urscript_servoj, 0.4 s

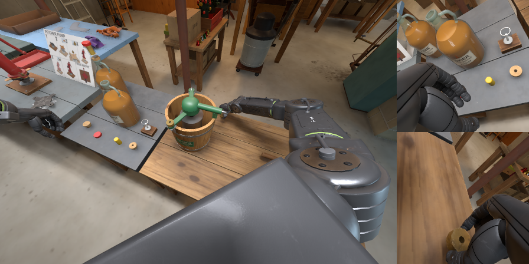R joints 50 57 -83 65 66 -21 21, 563 -423 33, 0 1 -100, 100 1 0, 15, tips 13 19 104, 13 57 106, 5 37 53, -8 34 48, -18 35 43. L joints 109 58 -114 90 99 -58 5, 562 298 313, -22 8 -97, -88 42 23, 23, tips 13 -21 105, 18 -56 106, 4 -57 106, -11 -57 103, -23 -59 92. Torso joints 755. Base. Camera 118 -32 692, 50 -24 -83, -44 -90 0
servoj([0.8758, 0.9867, -1.4450, 1.1323, 1.1592, -0.3668, 0.3600]) # right
rq_move(206) # right
set_thumb([0.013, 0.019, 0.104]) # right
set_index([0.013, 0.057, 0.106]) # right
set_middle([0.005, 0.037, 0.053]) # right
set_ring([-0.008, 0.034, 0.048]) # right
set_little([-0.018, 0.035, 0.043]) # right
servoj([1.8953, 1.0059, -1.9855, 1.5696, 1.7336, -1.0191, 0.0844]) # left
rq_move(183) # left
set_thumb([0.013, -0.021, 0.105]) # left
set_index([0.018, -0.056, 0.106]) # left
set_middle([0.004, -0.057, 0.106]) # left
set_ring([-0.011, -0.057, 0.103]) # left
set_little([-0.023, -0.059, 0.092]) # left
set_torso([0.755])
set_base([0.000, 0.000, 0.0000])

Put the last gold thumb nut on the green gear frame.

servoj([0.9265, 1.0590, -1.4432, 1.2495, 1.1293, -0.4381, 0.4119]) # right
rq_move(255) # right
set_thumb([0.014, 0.032, 0.102]) # right
set_index([0.014, 0.045, 0.102]) # right
set_middle([0.005, 0.037, 0.052]) # right
set_ring([-0.009, 0.035, 0.047]) # right
set_thumb([0.013, -0.022, 0.105]) # left
set_middle([0.003, -0.057, 0.106]) # left
set_ring([-0.011, -0.058, 0.103]) # left
set_little([-0.024, -0.058, 0.092]) # left
set_base([0.000, 0.000, -0.0006])
